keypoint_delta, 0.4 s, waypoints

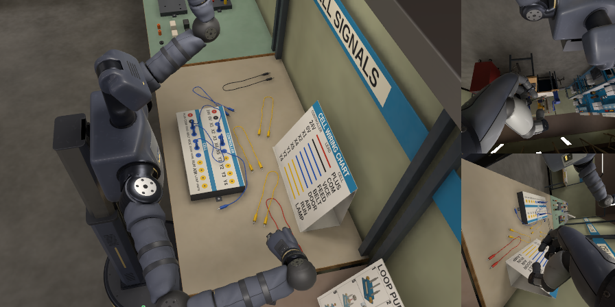R 172 1094 505, 40 83 40, -68 -3 73, 13, tips 17 27 106, 17 66 108, 6 44 74, -10 40 66, -21 39 60. L -330 594 1058, -68 -18 -71, 37 -92 -12, 14, tips 18 -27 106, 17 -67 108, 7 -44 74, -10 -41 66, -21 -39 59. Base. Camera 1385, 1 79 61, 100 -1 0

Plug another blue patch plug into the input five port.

R500500500503500497497500504t500500500i500500500m499500500r500500500l500500500 L552493444568518453548504460t500500500i500500500m500501499r500500500l500500500 B500500500
